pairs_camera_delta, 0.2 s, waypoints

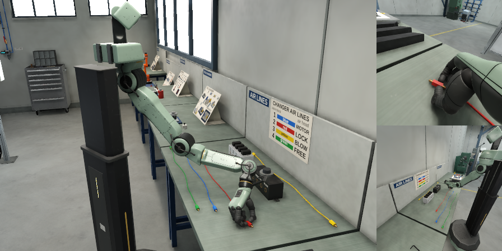R 263 442 1342, 26 96 -6, -80 18 -57, 2, tips 23 39 127, 25 69 129, 8 52 84, -14 48 75. Base. Camera 848, -3 -95 -32

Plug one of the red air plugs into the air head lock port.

position x=-2 y=+3 z=+1 rotation rx=-0.5 ry=-0.6 rz=-0.1 grip=-2 thumb thumb_x=+1 thumb_y=+14 thumb_z=-6 index index_x=+3 index_y=-13 index_z=-6 middle middle_x=+0 middle_y=+0 middle_z=-4 ring ring_x=+0 ring_y=+1 ring_z=-3 | base forward=+1 left=+0 turn_left=+0.0
